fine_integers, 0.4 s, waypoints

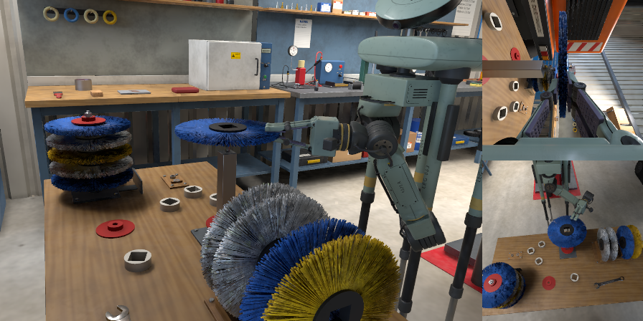R 697 215 294, 90 -43 0, 0 0 100, 12. Base. Camera 1053 1009 502, -32 -90 -31, -95 32 4
69662,21458,29356,13910,8736,8765,1152,0,0,0

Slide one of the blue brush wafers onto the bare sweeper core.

69671,21505,14373,13858,8610,8738,0,0,0,0
